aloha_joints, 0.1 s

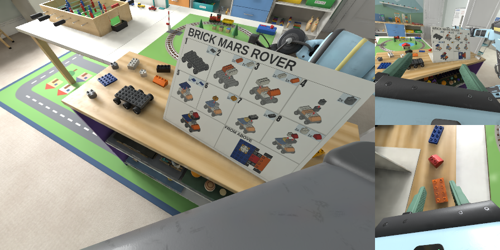R joints 105 63 -77 84 -70 56 -47, 618 -341 52, 34 55 -76, 85 -53 -1, 54. L joints 44 44 24 114 -55 81 -51, 444 312 242, 28 -96 -7, -96 -27 -10, 110. Torso joints 311. Base. Camera 213 -21 440, 54 -17 -82, -30 -95 0
[0.760, 0.765, 0.415, 1.982, -0.968, 1.406, -0.887, 1.00, 1.833, 1.099, -1.335, 1.472, -1.215, 0.978, -0.815, 0.49, 0.311, 0.000, 0.000, 0.000]

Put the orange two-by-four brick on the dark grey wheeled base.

[0.760, 0.765, 0.416, 1.982, -0.968, 1.406, -0.887, 1.00, 1.833, 1.082, -1.335, 1.455, -1.217, 0.977, -0.817, 0.49, 0.311, 0.000, 0.000, 0.000]
